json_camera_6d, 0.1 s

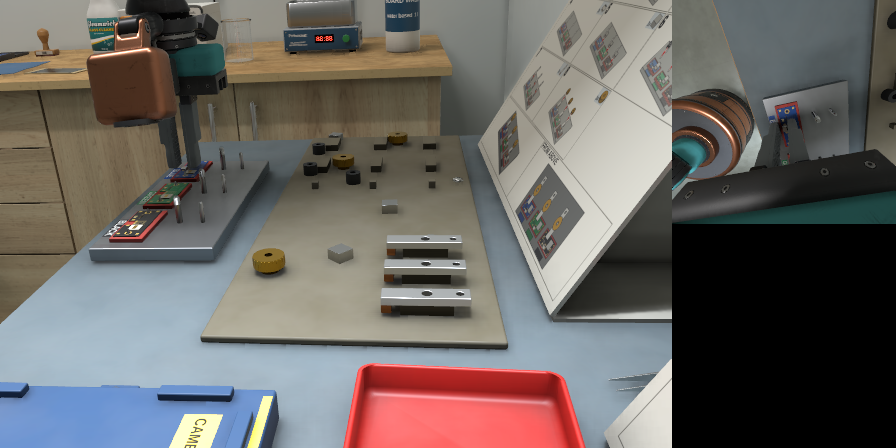R -174 -78 720, 5 92 39, 100 -1 -10, 12. Camera 230, -5 -92 -38
{"arm": {"position": [-0.174, -0.078, 0.720], "rotation": [0.086, -0.391, 0.916, 0.995, -0.012, -0.099], "gripper": 0.012}}

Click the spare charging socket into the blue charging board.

{"arm": {"position": [-0.174, -0.075, 0.721], "rotation": [0.086, -0.391, 0.916, 0.995, -0.012, -0.099], "gripper": 0.012}}
